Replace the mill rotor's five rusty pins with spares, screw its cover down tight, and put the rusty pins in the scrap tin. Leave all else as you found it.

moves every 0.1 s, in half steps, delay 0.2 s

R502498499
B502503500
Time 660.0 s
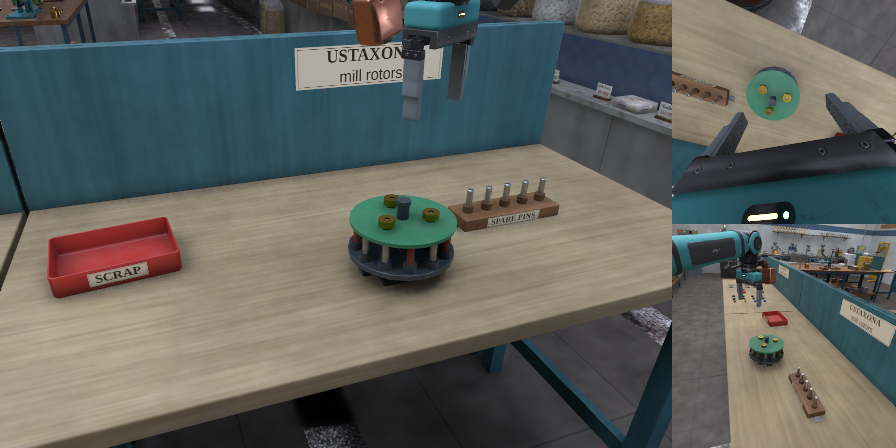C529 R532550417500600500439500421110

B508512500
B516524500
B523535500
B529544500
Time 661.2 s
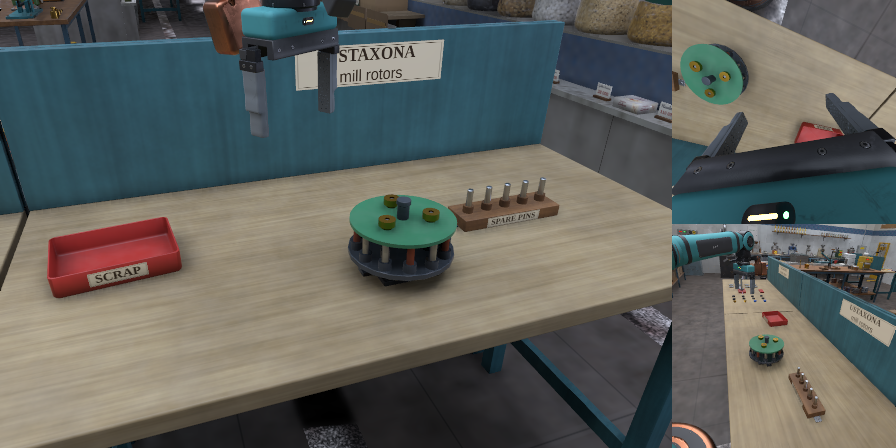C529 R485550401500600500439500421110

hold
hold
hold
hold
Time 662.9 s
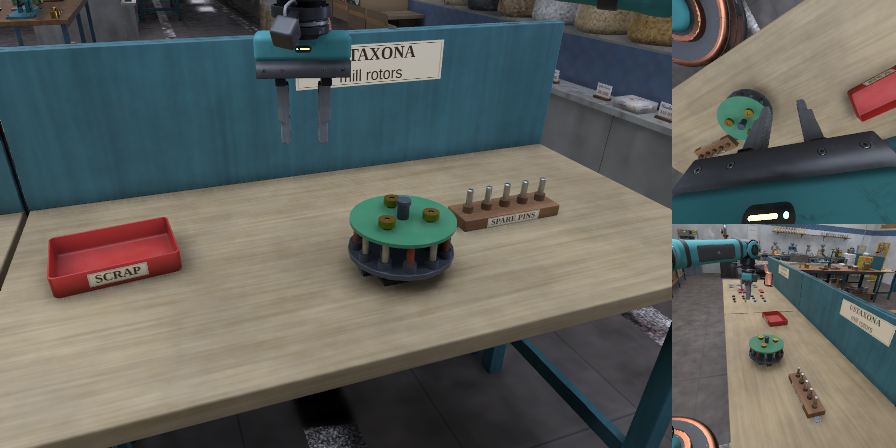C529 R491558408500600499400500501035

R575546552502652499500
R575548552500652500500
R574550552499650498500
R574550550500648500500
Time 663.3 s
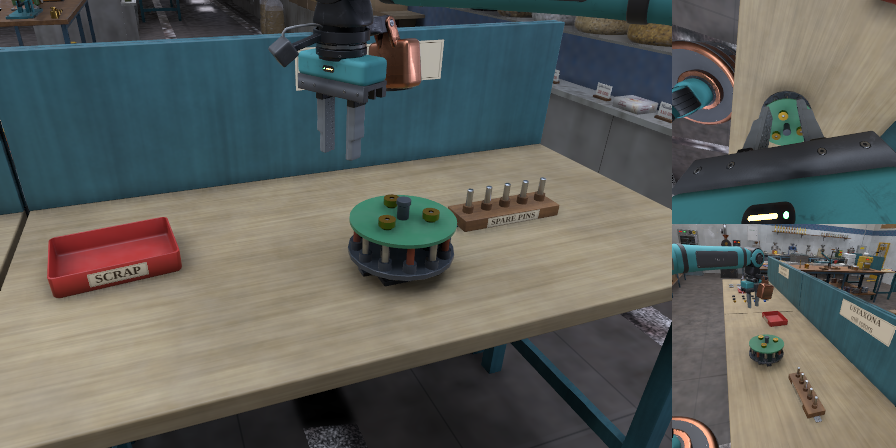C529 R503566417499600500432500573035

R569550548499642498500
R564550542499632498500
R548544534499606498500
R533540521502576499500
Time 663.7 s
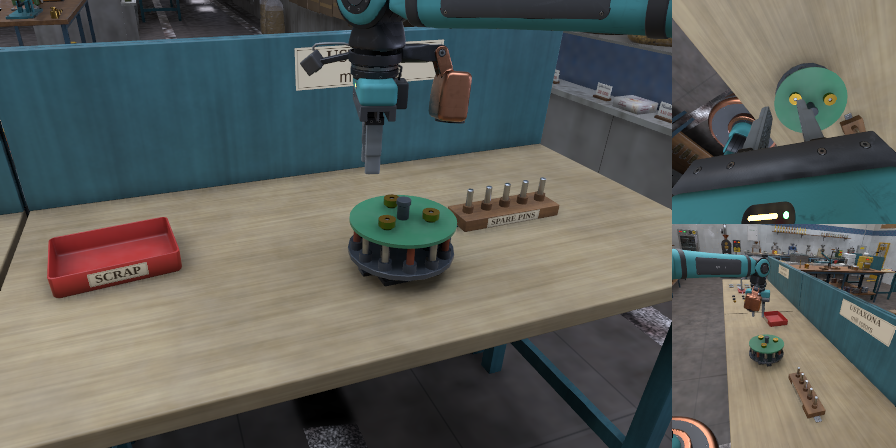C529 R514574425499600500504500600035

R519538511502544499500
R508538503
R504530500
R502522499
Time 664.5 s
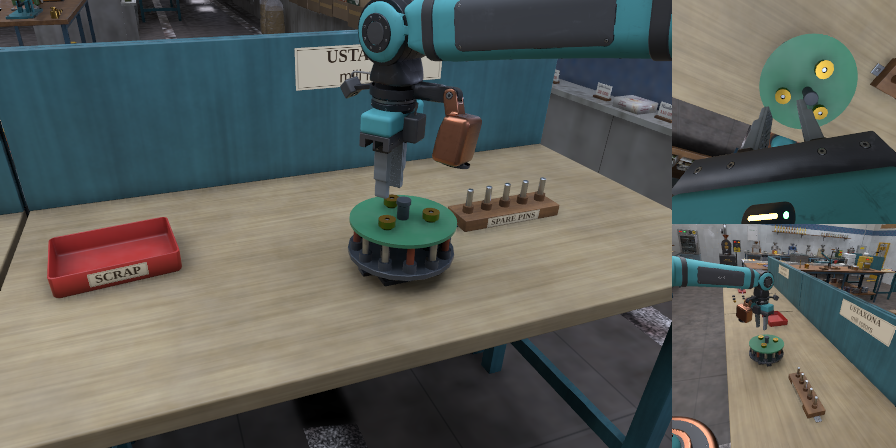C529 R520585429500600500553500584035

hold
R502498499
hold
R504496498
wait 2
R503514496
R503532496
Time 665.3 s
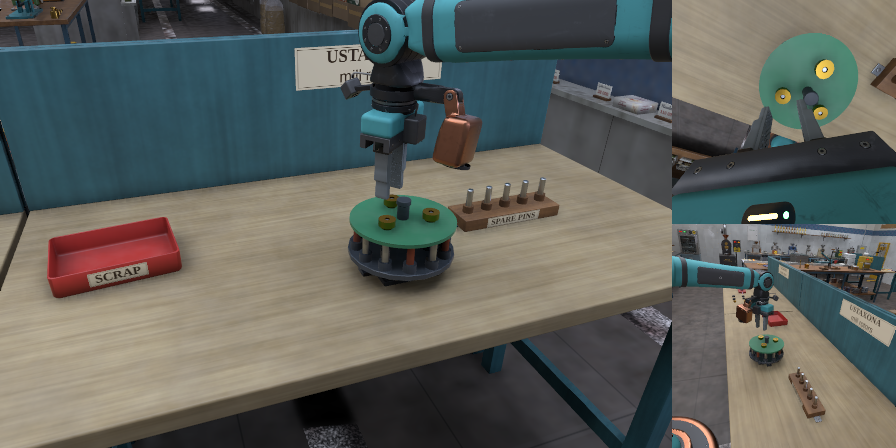C529 R520586429500600500553500585035

R502554495
R501566497
R501562497
R501552497
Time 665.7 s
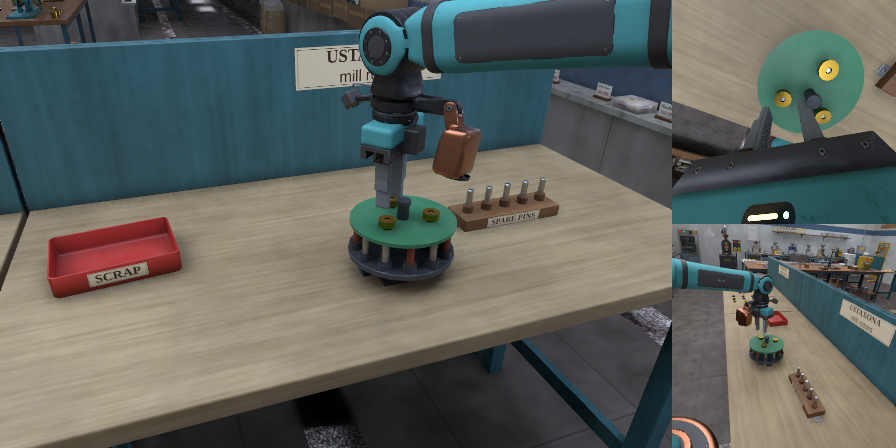C529 R521589429500600500553500585035

R501532497
R501518497500502500464
hold
hold
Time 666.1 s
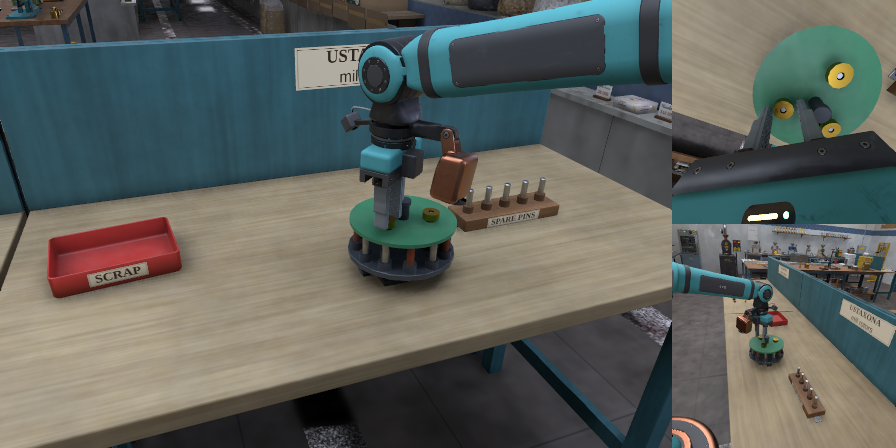C529 R521599429500600500553500585035

hold
R502502499500492500500
R502500499500454500500
R502500499500408500500
R502500499500368500500
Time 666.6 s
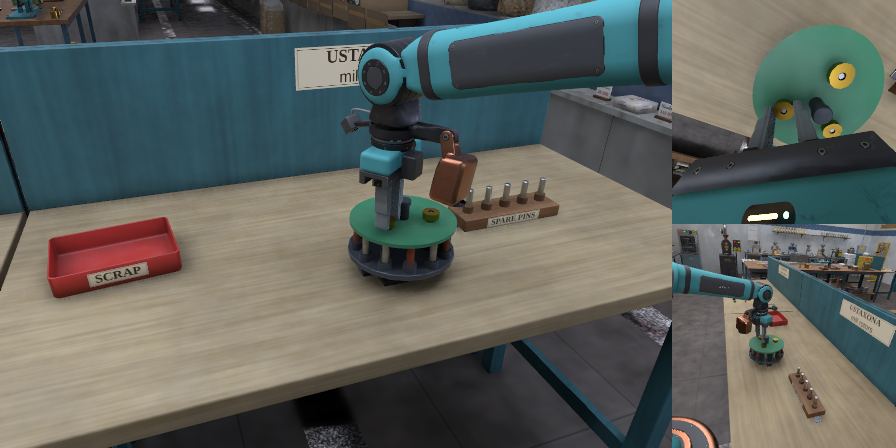C529 R521599429500600500553500585027

R502500499500350500500
R502500499500344500500
R502500499500342500500
R502500499500342500500
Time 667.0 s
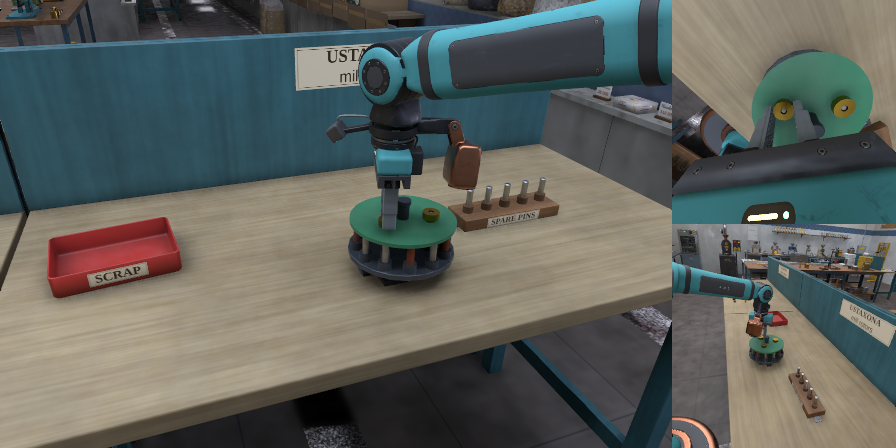C529 R521599429500600500491500600027

R501500497500340500500
R501500497500340500500
R503500496500340500500
R503500496500340500500
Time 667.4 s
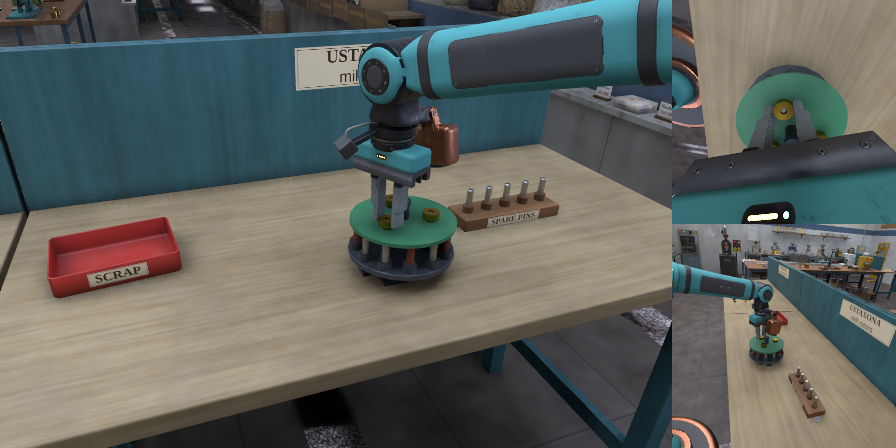C529 R520599429500600500427500568027

R503500496500342500500
R503500496500342500500
R504500496500342500500
R504500496500340500500
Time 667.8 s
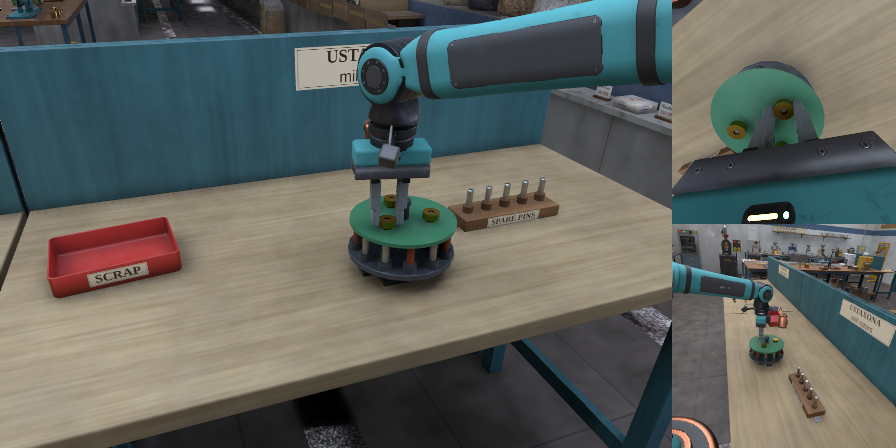C529 R520599429500600500402500481027

R505500497500340500500
R505500497500340500500
R505500497499340498500
R505500497499340498500
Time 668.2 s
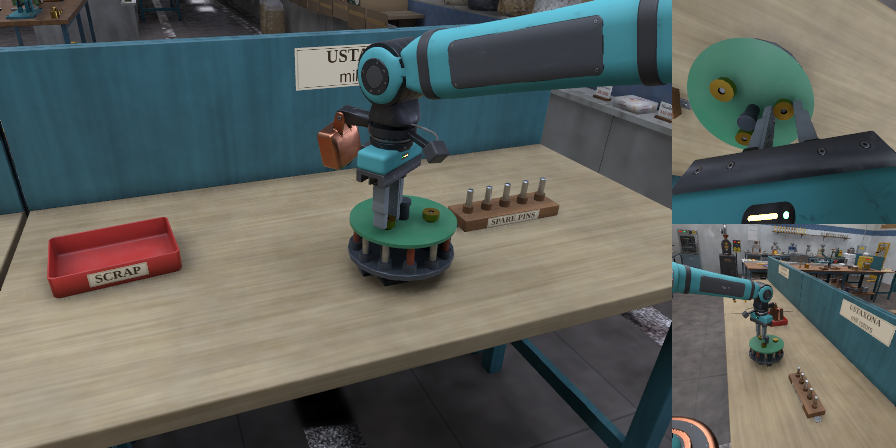C529 R520599429499600500440500420027

R505500497501342497500
R506500499502356499510
R506500499502434499506
R504500500500526500500
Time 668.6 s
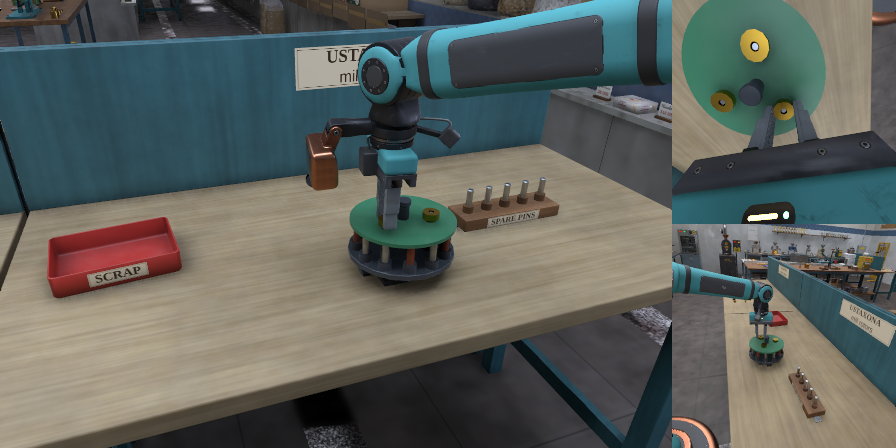C529 R520599429499600500529500404029

R500498500499602498500
R500498500499640498500
R501498497500654500500
R501498497500658500500
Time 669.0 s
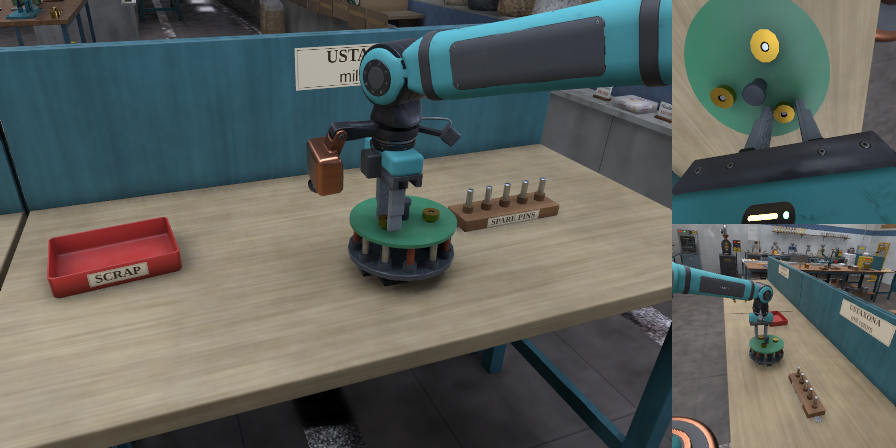C529 R521599429500600500523500403033

R501498497500658500500
R502498499500658500500
R502498499500658500500
R502498499500658500500
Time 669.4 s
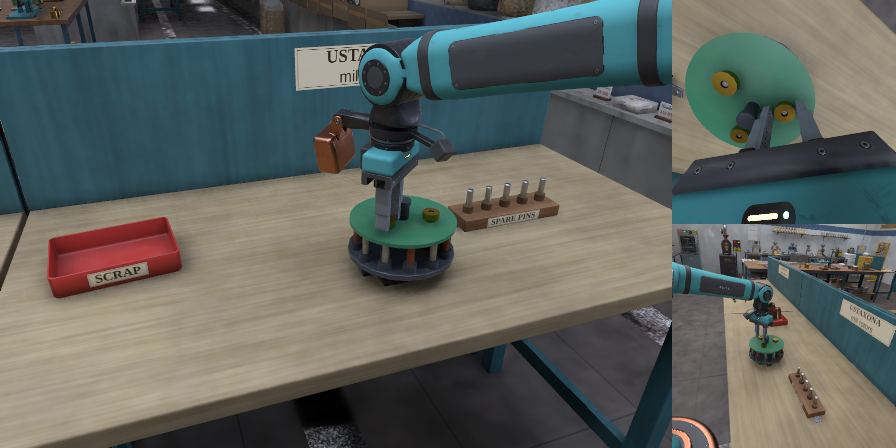C529 R521599429500600500444500417033

R501498497500658500500
R501498497500656500500
R501498497500656500500
R502498499500658500500
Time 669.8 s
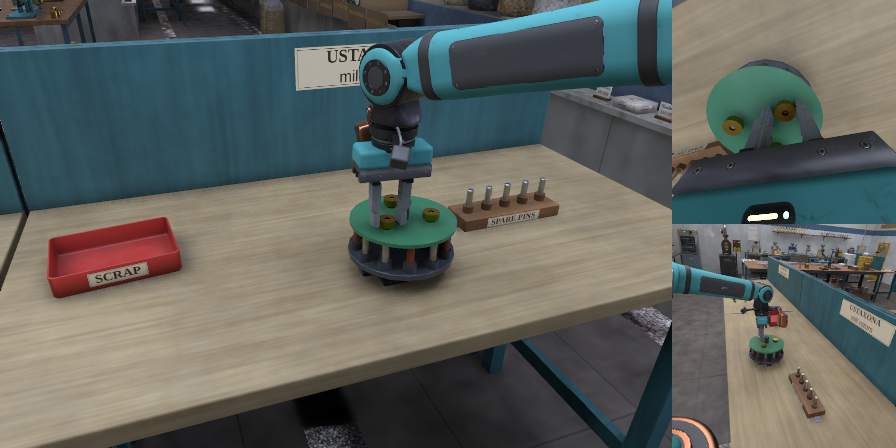C529 R521599429499600499401499487033

R500498500499658498500
R500498500499658498500
R500498500499658498500
R502498499500658500500
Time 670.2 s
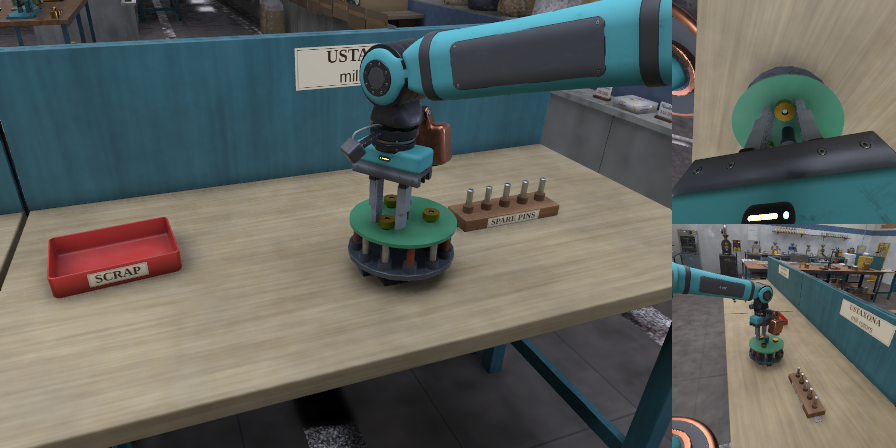C529 R521599429499600500424500565033

R501498497500658500500
R501498497500658500500
R501498497500642500467
R502498499500566500500
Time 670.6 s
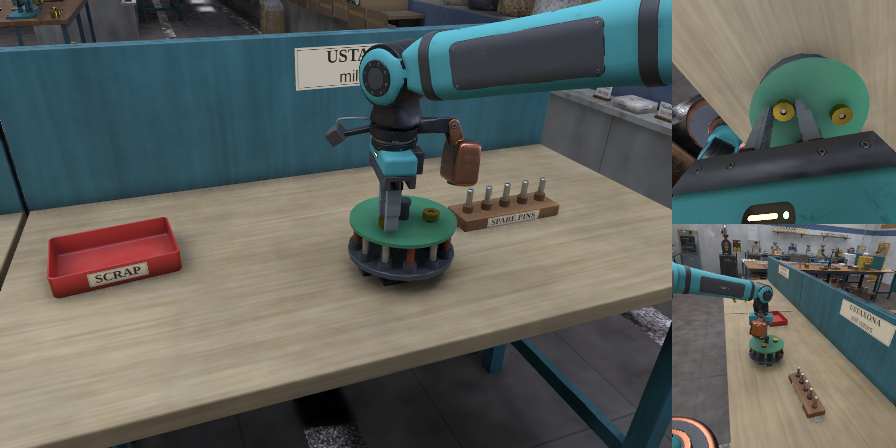C529 R521599429500600500497500600033

R502498499500476500500
R502498499500400500500
R502498499500364500500
R502498499500350500500
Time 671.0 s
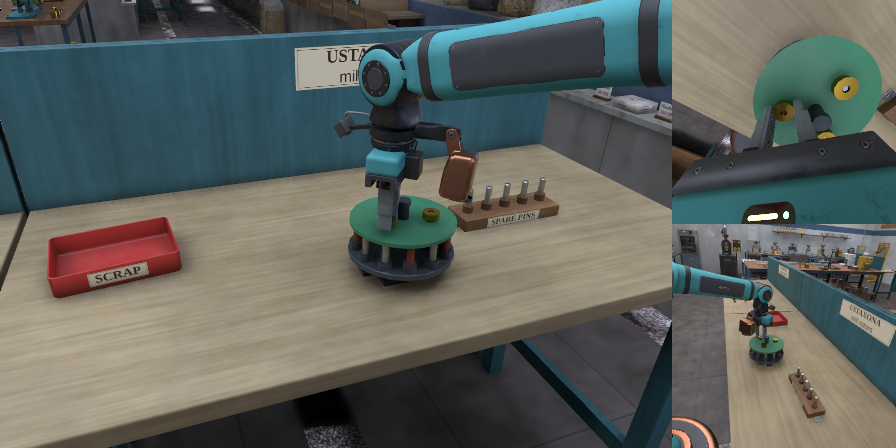C529 R520599429500600500529500596027

R502498499500348500500
R502498499500346500500
R502498499500346500500
R501498497500346500500
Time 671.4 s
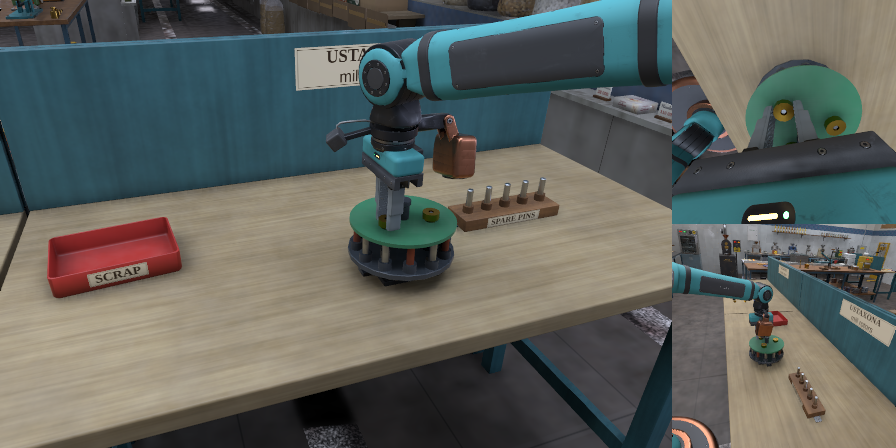C529 R520599429500600500463500593027

R503498496500348500500
R503498496500348500500
R503498496500348500500
R503498496500346500500
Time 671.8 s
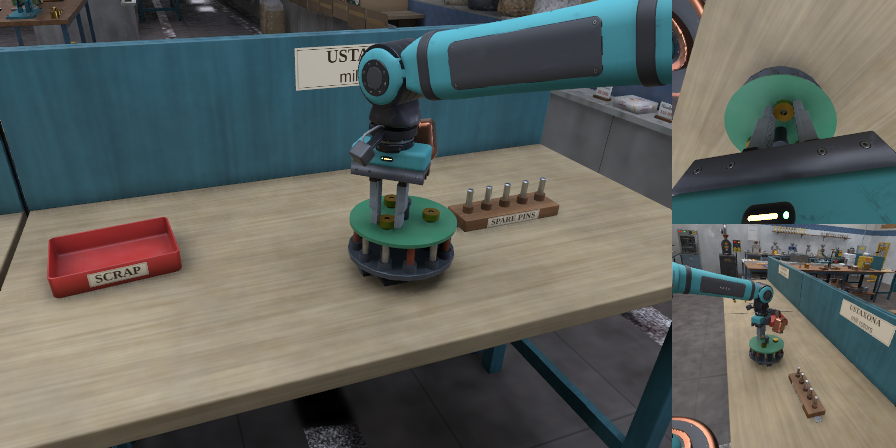C529 R520599429500600500404500527027

R503498496500346500500
R505498497500346500500
R505498497500346500500
R505498497500348500500
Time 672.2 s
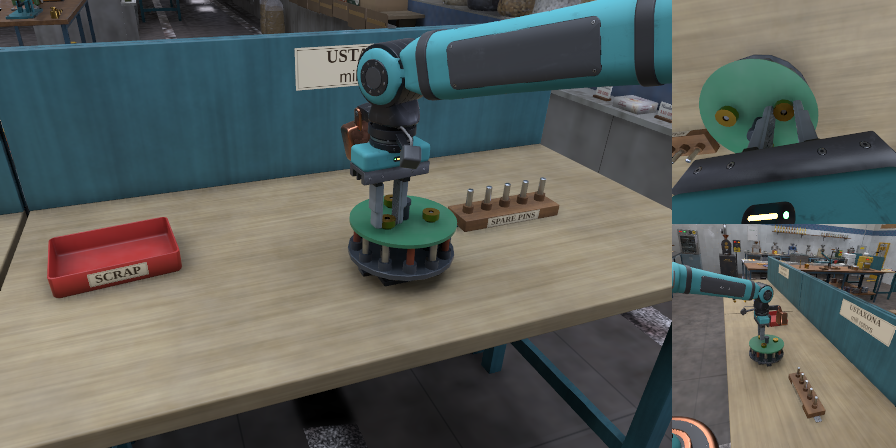C529 R520599429500600500409500458027

R505498497500348500500
R505498497500348500500
R505498497500346500500
R505498497500346500500
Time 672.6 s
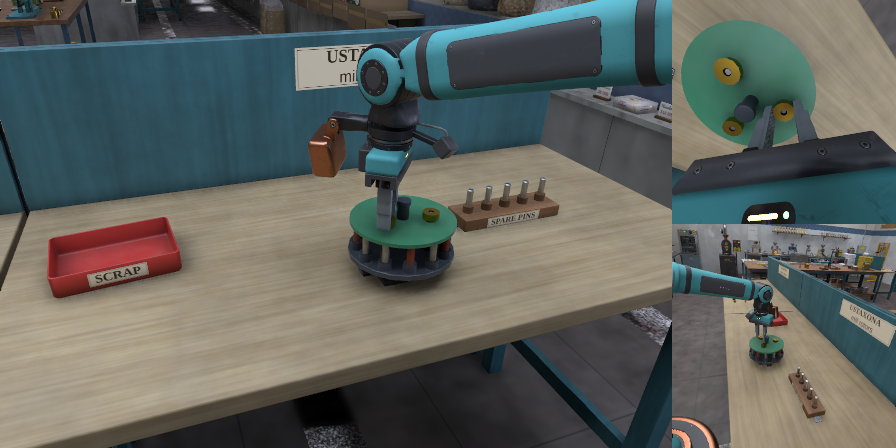C529 R520599429500600500478500402027

R506498499500346500500
R506498499500346500500
R504498500502346499500
R504498500502348499500
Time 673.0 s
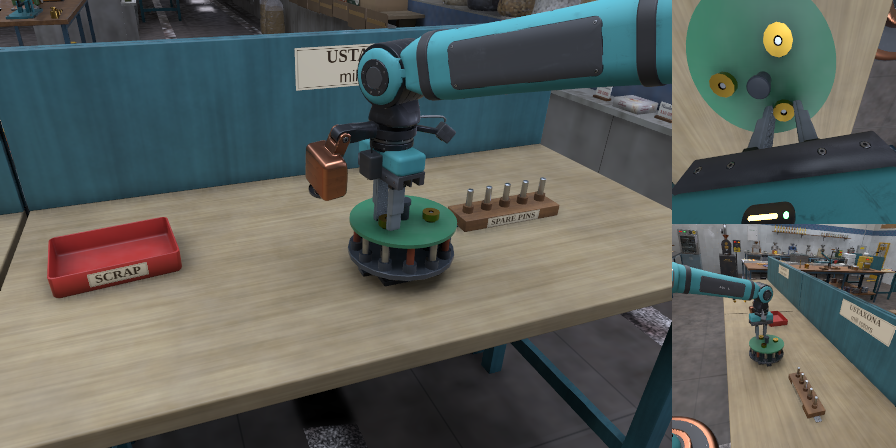C529 R520599429499600500556500417027

R504498500502348499500
R504498500502348499500
R504498500502346499500
R504498500502366499500
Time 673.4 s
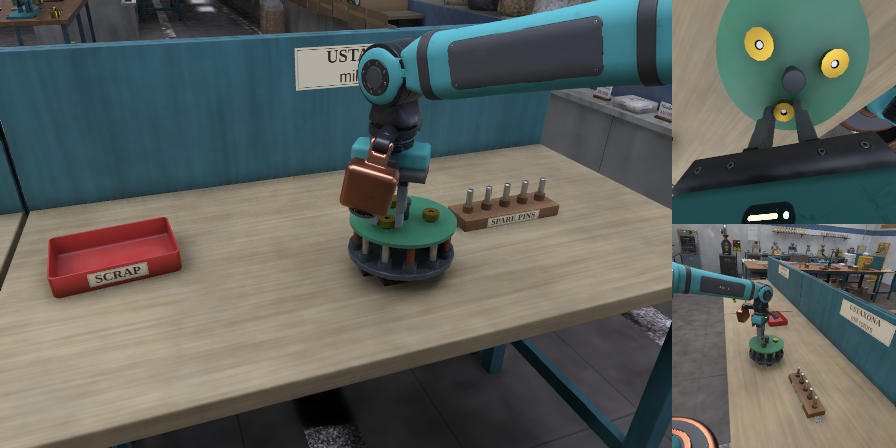C529 R520599428500600499599500484027

R503498501500410500500
hold
R503498501500482500500
hold
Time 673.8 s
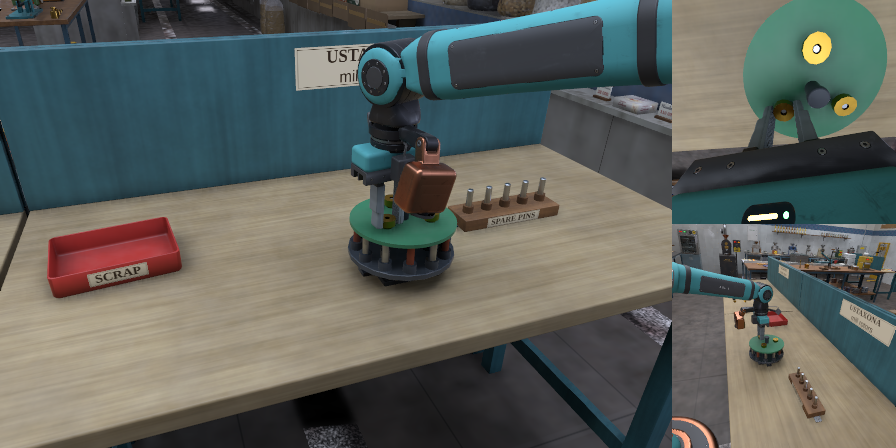C529 R520599428500600500589500545027

hold
hold
hold
R502498499500500500500
hold
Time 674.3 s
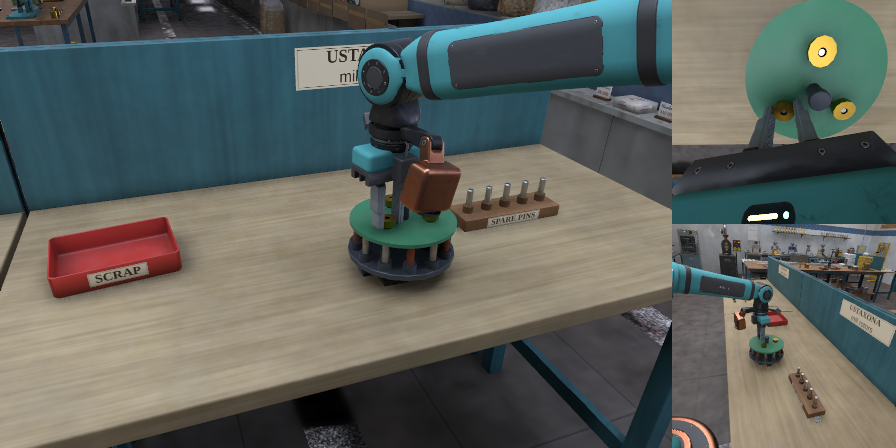C529 R520599428500600499585500552027

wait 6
R502498499500540500510
R503498501500578500506
R503498501500616500500
R502498499500634500500
R502498499500644500500
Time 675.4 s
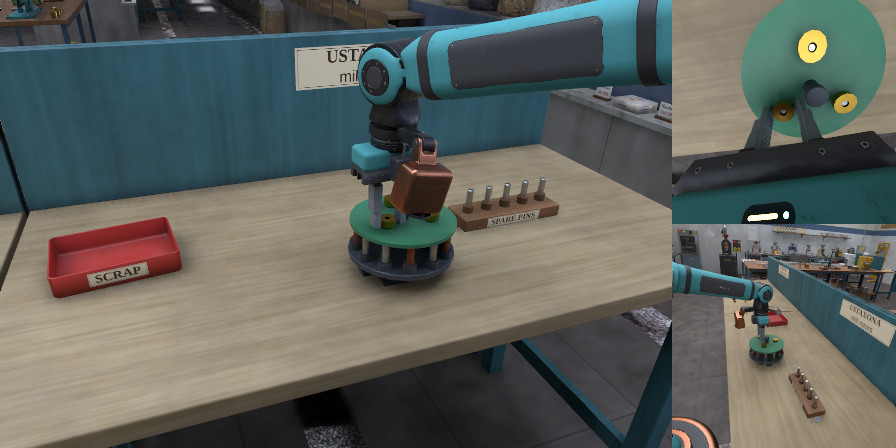C529 R520599429500600500592500540033

R502498499500650500500
R502498499500652500500
R502498499500654500500
R501498497500654500500
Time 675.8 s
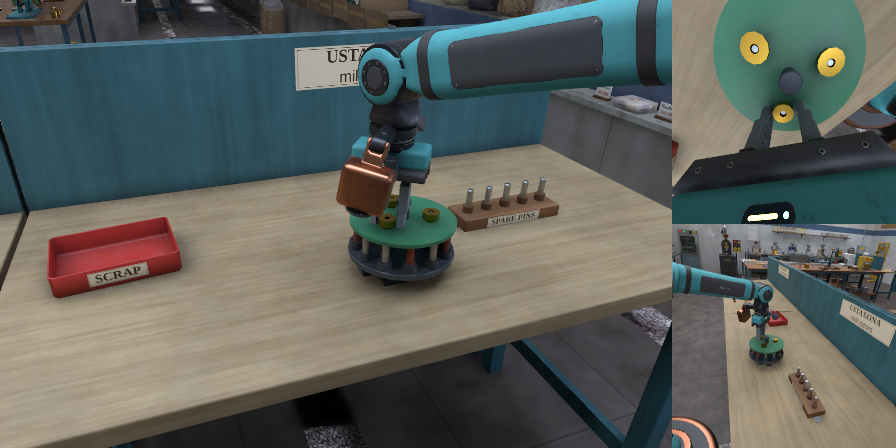C529 R521599429500600500591500459033

R501498497500654500500
R501498497500652500500
R502498499502652499500
R502498499502652499500
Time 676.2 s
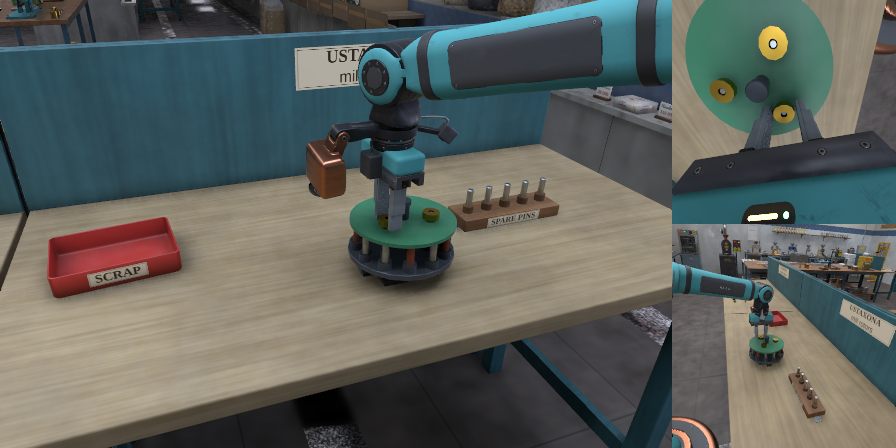C529 R521599429500600499532499405033

R502498499502654499500
R501498497500654500500
R501498497500654500500
R501498497500652500500
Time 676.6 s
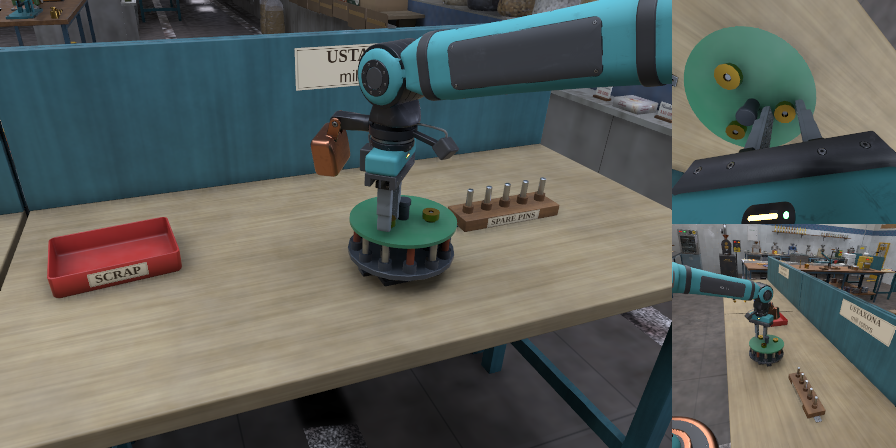C529 R521599429500600500453500411033

R502498499500652500500
R502498499502652499500
R502498499502654499500
R499498498500654500500
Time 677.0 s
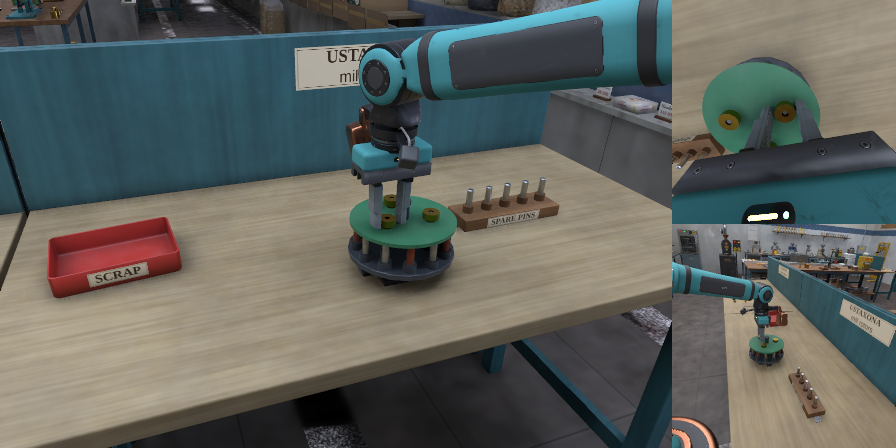C529 R521599429500600499404499473033

R499498498500654500500
R499498498500652500500
R502498499499652498500
R502498499500652500500
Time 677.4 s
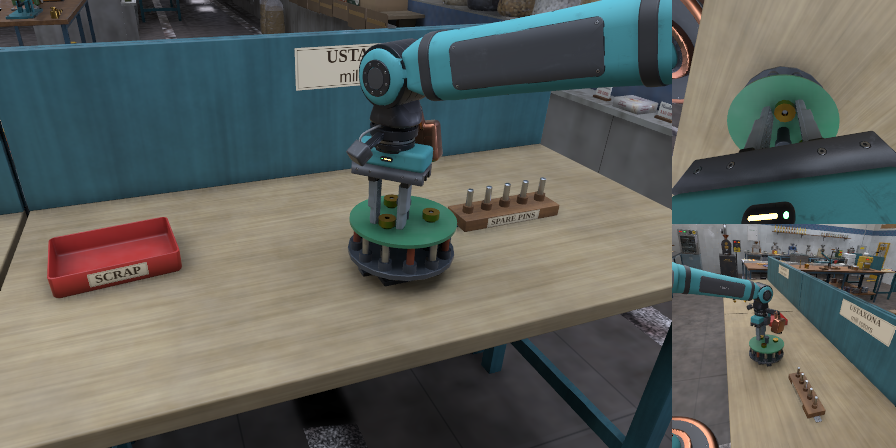C529 R521599429499600500410500543033

R502498499500654500500
R502498499500654500500
R502498499500654500500
R502498499498638501467
